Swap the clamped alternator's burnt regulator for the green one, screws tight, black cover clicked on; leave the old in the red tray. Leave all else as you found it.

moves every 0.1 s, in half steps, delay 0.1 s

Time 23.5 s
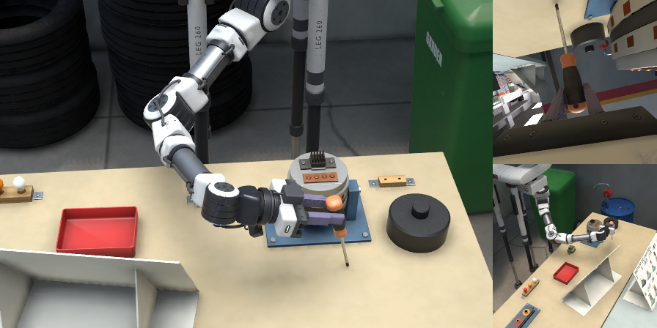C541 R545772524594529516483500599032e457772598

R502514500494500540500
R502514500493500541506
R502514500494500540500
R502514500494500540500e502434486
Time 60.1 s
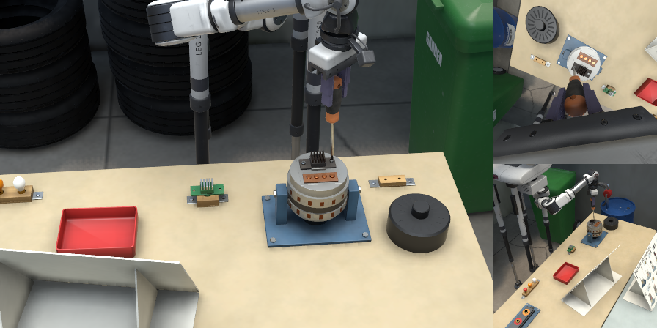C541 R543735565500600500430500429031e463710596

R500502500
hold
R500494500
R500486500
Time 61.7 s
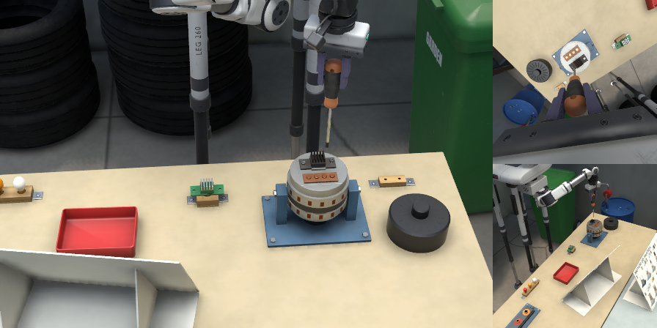C541 R541726564500600500408500540031e464696603

R484500498502608498500e489502506
R484500498502608500500e491500507
R486500498500606500500e493502505
R486500498500606500500e491504505
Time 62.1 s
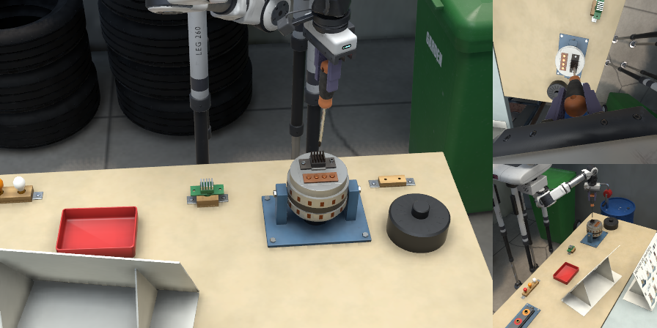C541 R538725564500600500463500593031e462696604

R486500500500606500500e491498509
R486498498500608500500e491500507
R486498498500608500500e491500509
R486500498502606498500e491502507
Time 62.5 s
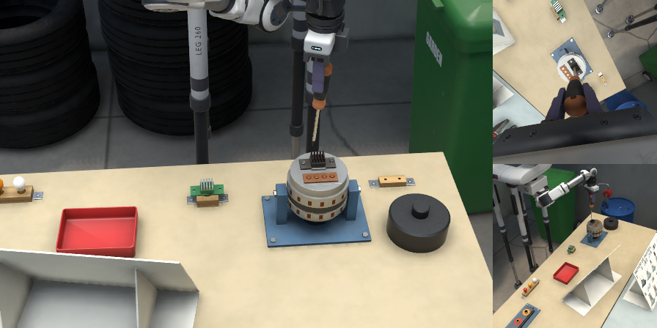C541 R535725563500600500538501592031e460696606

R486500498502606498500e491502507
R486500498500606500500e491498509
R486500498500608500500e492496511
R486500500500608500500e491500509
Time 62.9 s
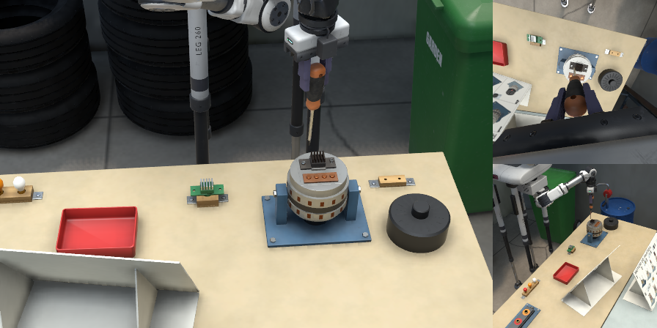C541 R532725563500600500592500539031e458696607

R486502500500606500500e491506505
R488504498500606500500e492506501
R492506499500606498500e493500505
R494508499500608498500e493504503
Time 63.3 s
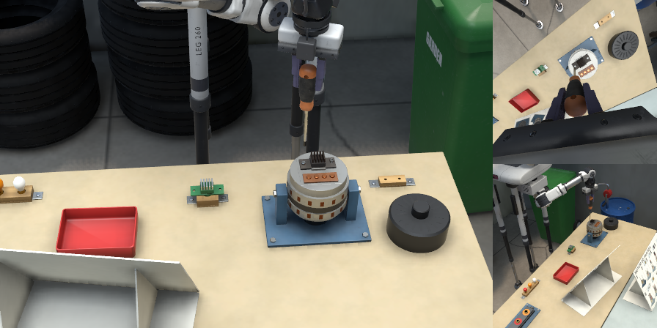C541 R529726562500600500593500464031e456697609

R496512499500608500500e495502503
R496512499500604500500e496506501
R498512500500592500500
R498512500500578498500
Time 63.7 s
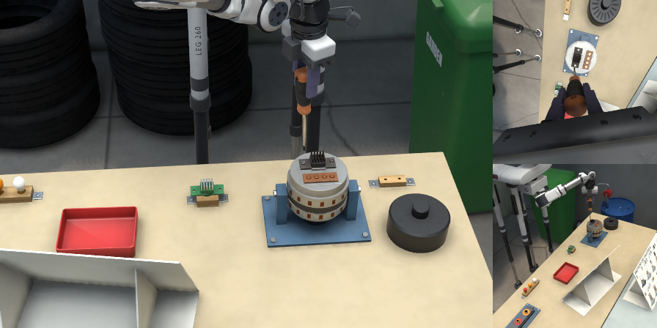C541 R528728562500600500541500409031e455697609

R500516500500550500500
R500522500500524500500
R500516500500508500500
hold
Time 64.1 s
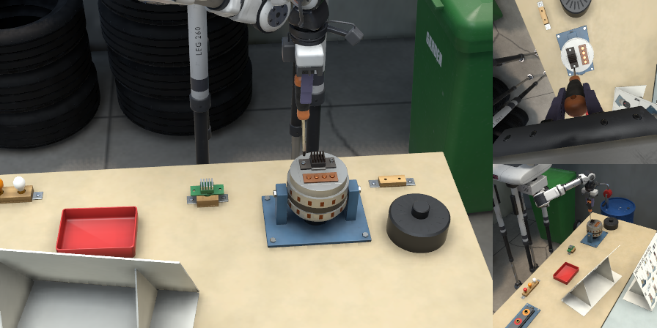C541 R528732562500600500503500400031e454696612

hold
R500500500
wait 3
R502506502
R502514502
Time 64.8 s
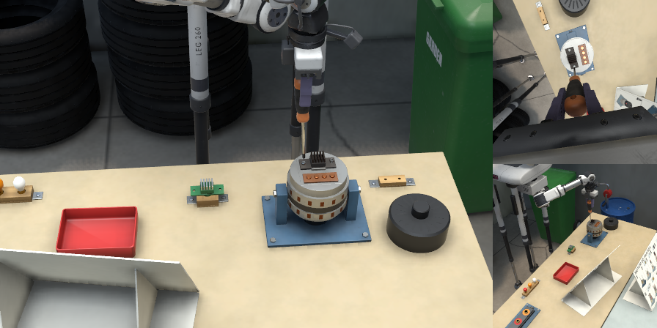C541 R528733562500600500502500400031e454696612

R500516500
R498514500
R500510500
R500504500500496500500
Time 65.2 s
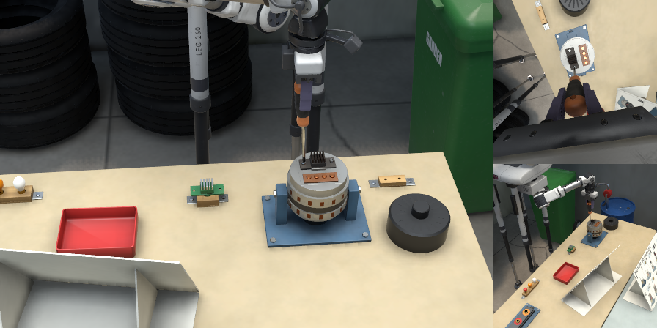C541 R528736562500600500502500400031e453697611

R500504500502474500500
R500504498502446500500
R501504496500414500500e498536473
R501504494500392500500
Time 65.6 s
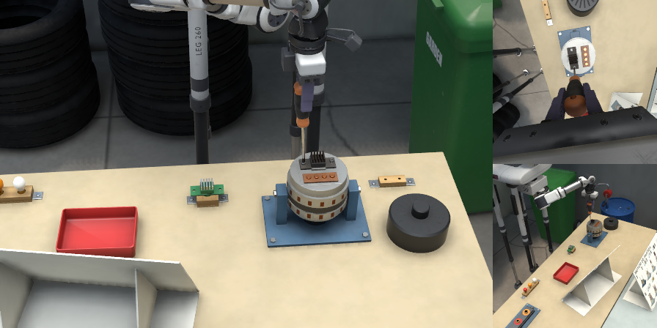C541 R528736562500600499521500402031e453700609

R503504494500382500500
R503504494500380500500e505530479
R505504497500380500500e506514489
R504504499500380500500e505500497
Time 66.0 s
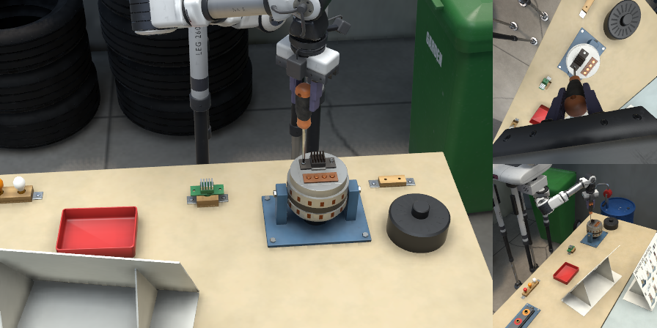C541 R528736561500600500585500448031e453708603

R506504499500380502500e505504493
R506504499500380502500e505498497
R506504501500380502500e505506493
R504504501500380500500e503504496
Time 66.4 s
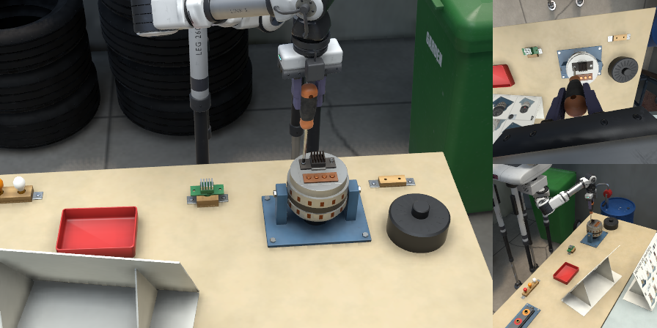C541 R530736561500600500595500531031e454708603

R504504503500380500500e500502498
R504504503500380500500e500504498
R503504505498380502500e500500500
R501504504498380500500e497498504
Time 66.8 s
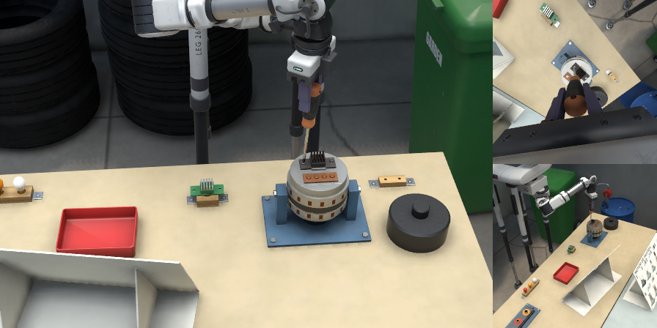C541 R530736562500600500539500592031e455709602

R499504504500380500500e495498505
R499504504500380500500e495498505
R499504506498380500500e496506499
R497504506498380500500e493504503
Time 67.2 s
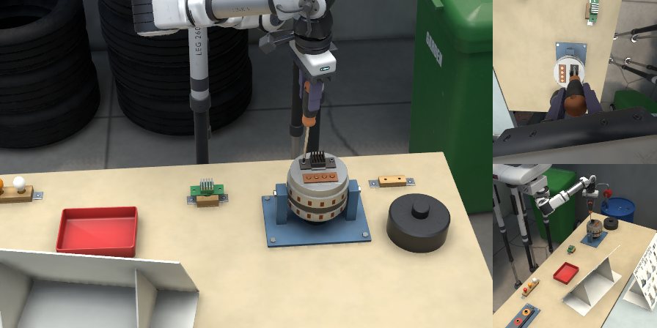C541 R530736563500600501456500590031e455708603

R495504503500380500500e495500505
R496504501500380500500e495502503
R496504501500380500500e495498505
R494504499500380500500e494508501
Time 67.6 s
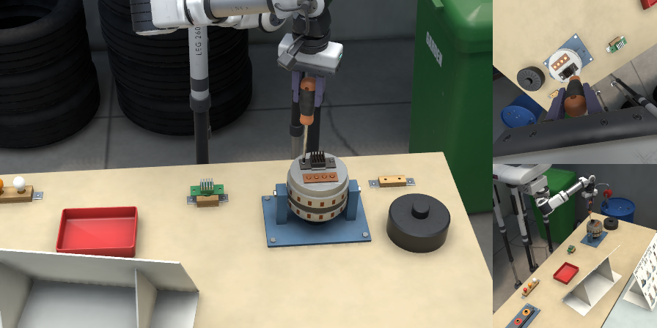C541 R530736564500600500403500525031e454709603

R494504499500380500500e496506501
R496504497500386500500e497514495
R498504498500426500500
hold
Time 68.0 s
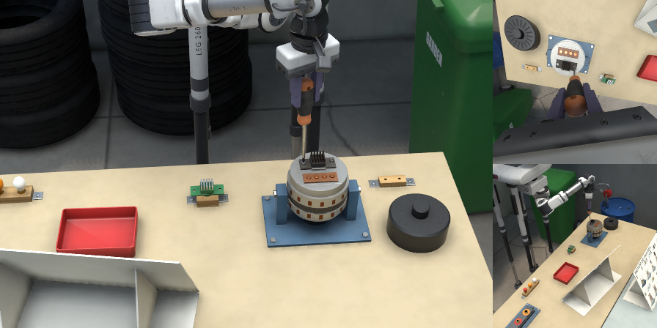C541 R528736564500600500417500444031e453710603

R500504500
hold
R500502500
R500494500
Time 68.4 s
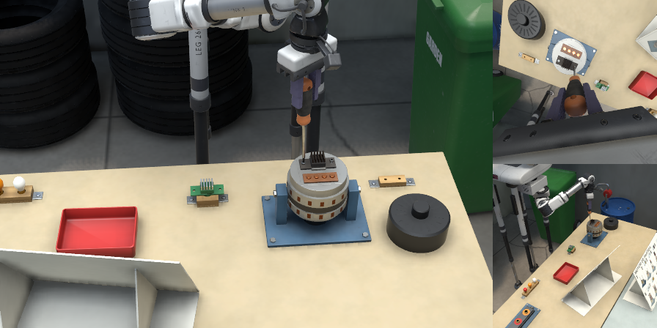C541 R528736564500600499424499434031e453711603

R500486500502508498500
R502486500500548498500e502472512
R506494503500592500500e500452526
R506498503500616500500
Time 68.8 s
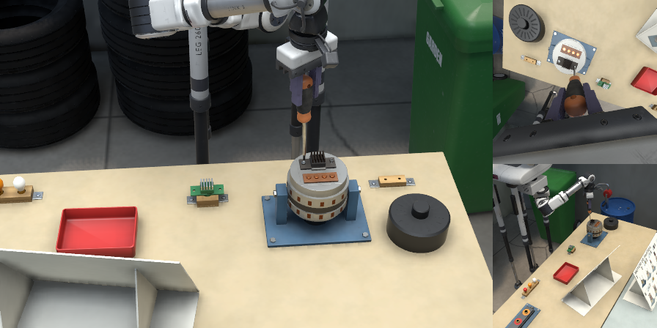C541 R529734563501600500416501445031e453709604

R506500501500620500500
R506500499502622500500e508470515
R507500497502622498500e506490503
R505500497500622500500e505500497
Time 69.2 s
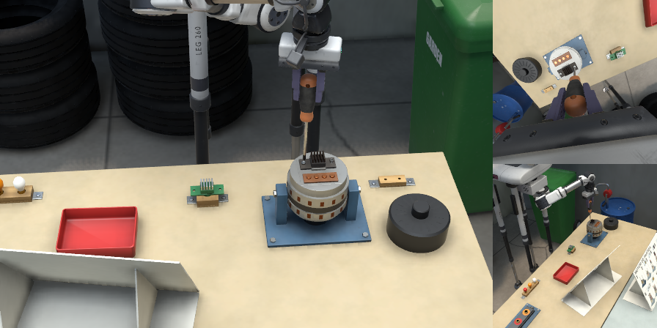C541 R530734564500600500404500528031e454700608

R505500497500620500500e504496499
R503500494500620500500e505500497
R503498494500622500500e503506492
R501500494500622498500e503502496
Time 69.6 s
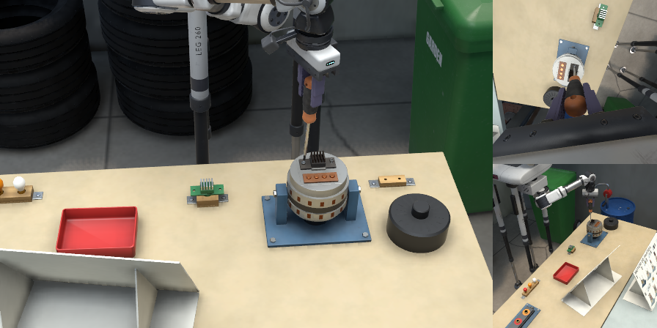C541 R531734563500600500460500591031e455699608

R499500494500622498500e502500498
R497500493500622500500e501504496
R497498493502622500500e502496500
R497500495502622498500e500496502
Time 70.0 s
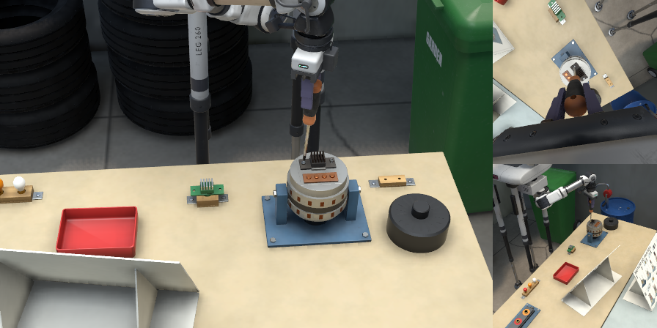C541 R530734562500600500545500589031e455700607

R494500497500622498500e496502501
R494500499500622500500e495502503
R494500499500622500500e498502502
R494500501500622500500e496506499
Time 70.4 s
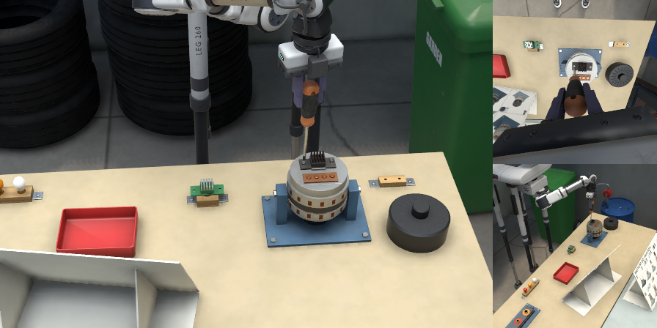C541 R529734561500600500598500522031e455700608

R493500503500622498500e495496507
R493500503500620498500e495496507
R495500503500612500500e497500504
R497506504500572500500e497512495
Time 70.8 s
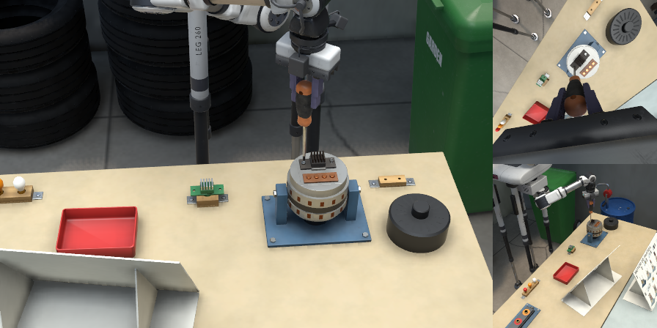C541 R528734561500600500579500438031e454699609

R500512502500530500500e495520491
R500510500
R500506500500496500500
R500502498500472500500
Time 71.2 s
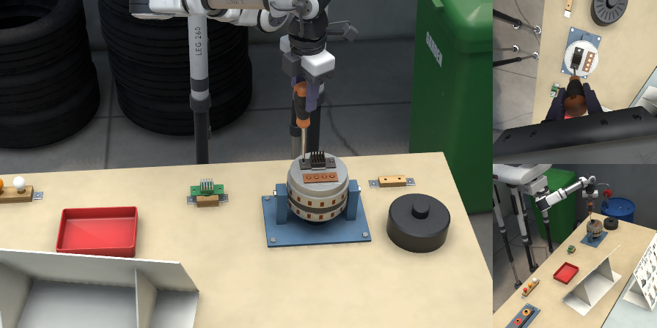C541 R528736562500600500555500416031e453702608

R503504496500444500500e500520486
R503504496500416500500e503522482
R505504497500396500500
R505504497500386500500e505524483
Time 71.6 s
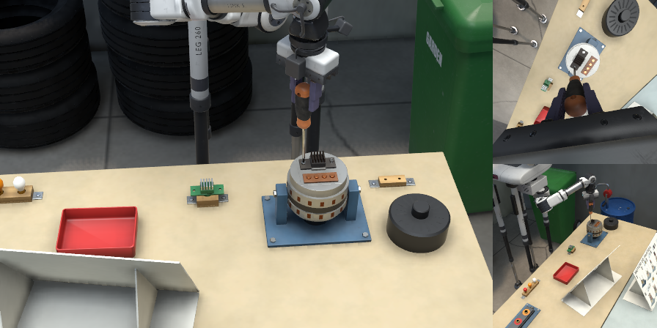C541 R528736561500600500581500441031e453705605

R507504497500384500500e506510491
R506504499500384500500e503504496
R506504501500382500500e503508492
R506504501500382500500e500500500
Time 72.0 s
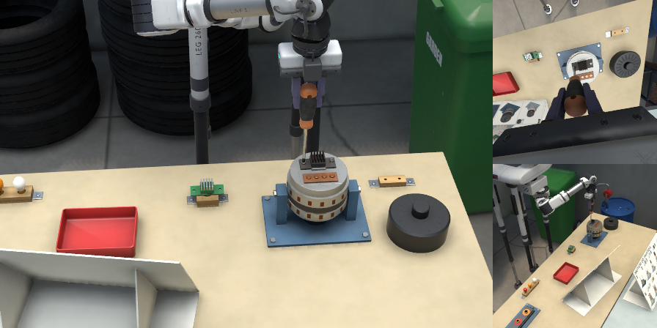C541 R530736561500600500598500519031e455709602

R506504503500384500500e500500500
R503504505498384500500e500498502
R503504505498382500500e499508496
R501504504500384500500e498506498
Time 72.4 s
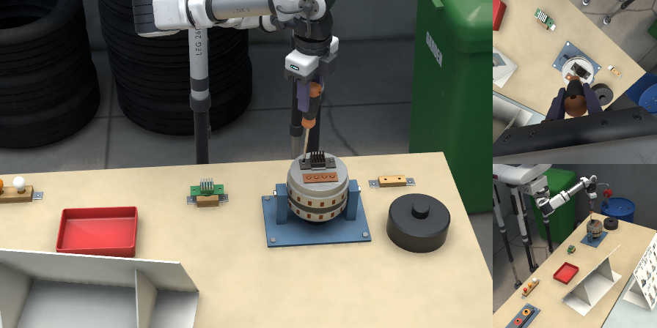C541 R531736562500600500551500586031e455709602

R501504504500384500500e498500502
R499504506500384500500e495502503
R499504506498382500500e495498505
R497504504500382500500e495502503
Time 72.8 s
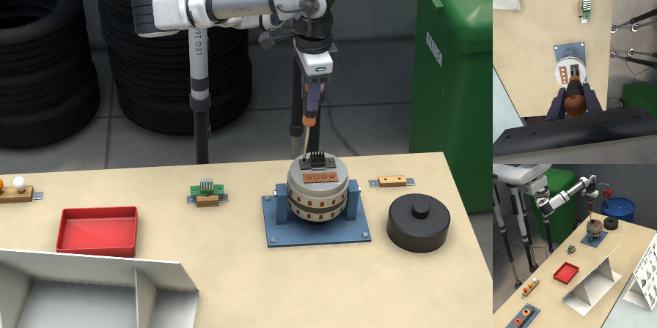C541 R531736563500600500470500596031e455709602

R497504504500384500500e495502503
R495504503500384500500e495500505
R495504503498382500500e493506503
R494504501500382500500e493502505
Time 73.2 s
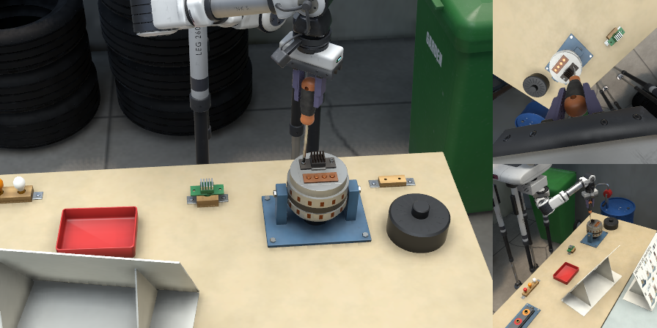C541 R530736564500600500409500542031e454709603

R494502499500384500500e495494507
R494504497500384500500e495500503
R496504497500392500500
R498504498500430500500e500524488
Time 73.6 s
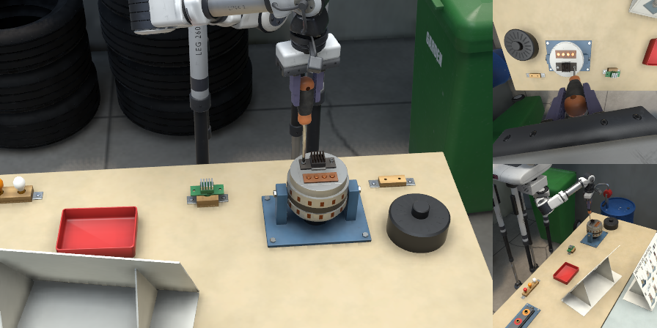C541 R529736564500600500408500460031e453709604

R498504498500472500500
R500504500
hold
R500502500
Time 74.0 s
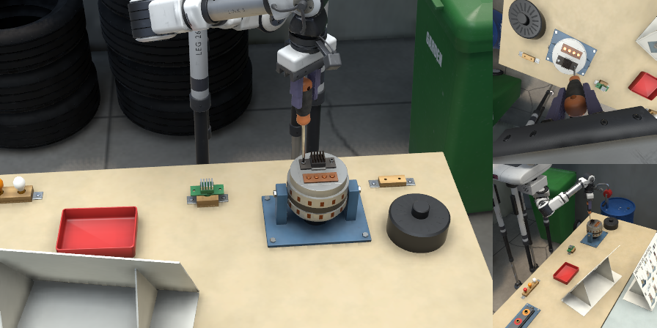C541 R528736564500600500425500434031e453712602

R500494500
R500486500500510500500
R504486501500550500500e502472512
R506494503500594500500e500454524
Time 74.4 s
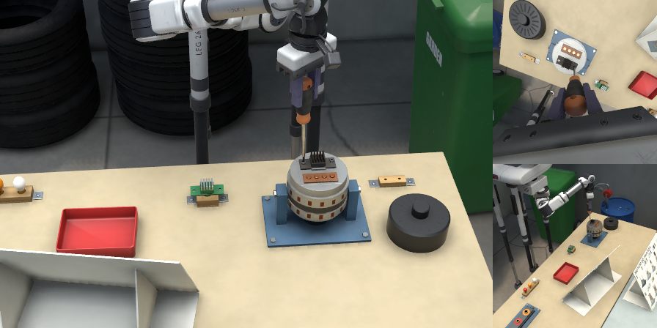C541 R528735564500600500424500435031e453711602

R506498503500616498500e501446533
R506500501500620498500
R506500499500622498500e506470515
R507500497502622500500e506490501
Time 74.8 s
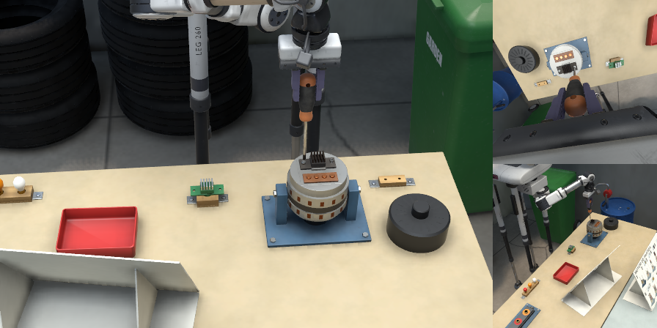C541 R529734564500600500400500506031e453701608

R507500497502622500500e506494499
R505500495500622500500e507498497
R503498494500622500500e503502494
R501500494500620498500e503502496
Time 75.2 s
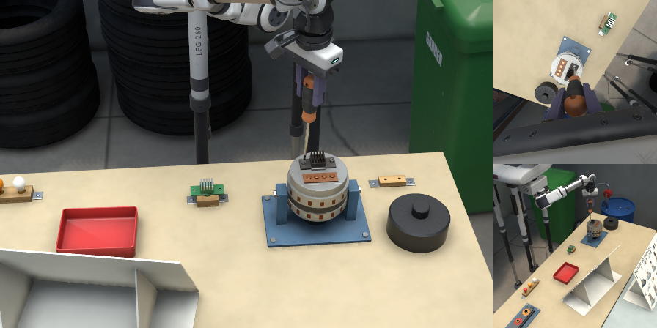C541 R531734563500600500441500581031e455699608

R501500494500620498500e502498500
R499500494500622500500e503504496
R499498494502622500500e501504494
R497500495500622498500e500500500
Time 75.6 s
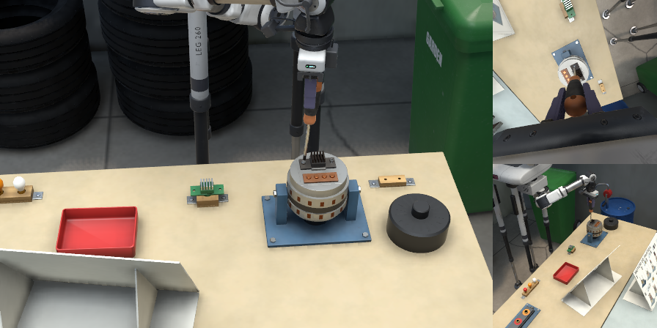C541 R531734562500600500525500597031e455699608

R496500497500622498500e498502500
R494500497500622500500e497498504
R494500497502622500500e499496504
R494500499500622500500e495502503
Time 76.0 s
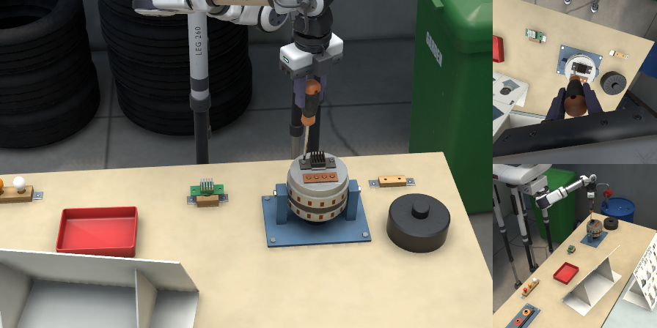C541 R530734561500600500591500542031e455700608

R494500501500622498500e494506501
R494500501500622498500e493500505
R493500503500622498500e495502503
R495500505500612500500
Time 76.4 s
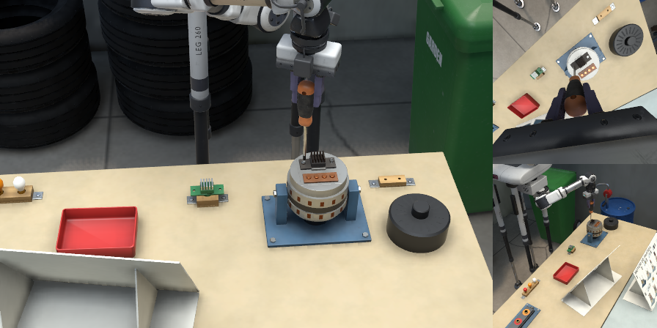C541 R529734561500600500590500457031e454700608

R497506504500572500500
R500510502500528500500
R500510500
R500506498500496500500
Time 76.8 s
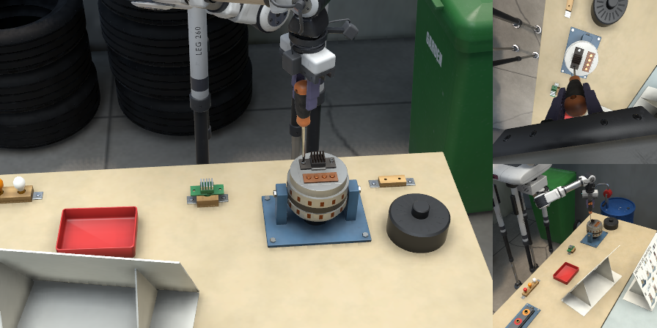C541 R528735562500600500555500417031e453698610

R500504498500474500500
R502504498500446500500
R503504496500416500500
R505504497500394500500e502534476
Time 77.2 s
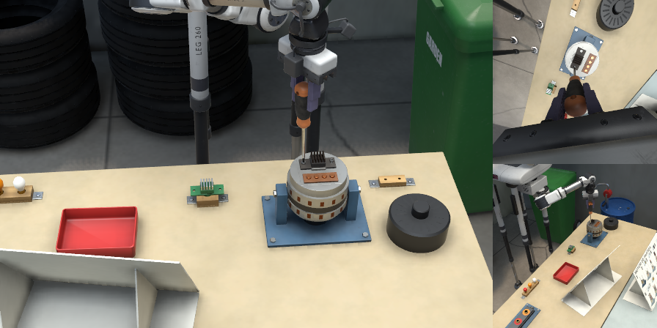C541 R528736561500600500570500428031e453701608

R505504497500384500500
R507504497500382500500e506532477
R506504499500384500500e504516486
R506504501500384500500e503510492
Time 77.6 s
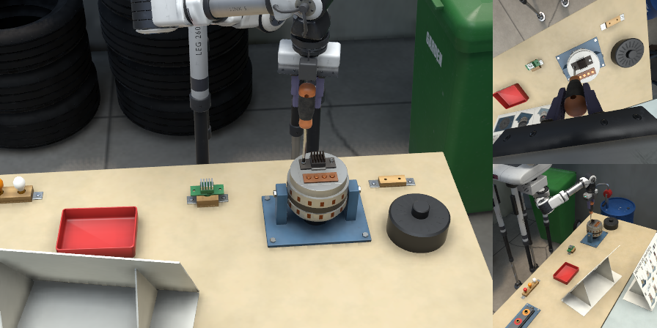C541 R529736561500600500600500499031e454708603

R506504503500382500500e503504496
R506502503500382500500e502498500
R504504503500382500500e500502498
R503504505500382500500e498498502
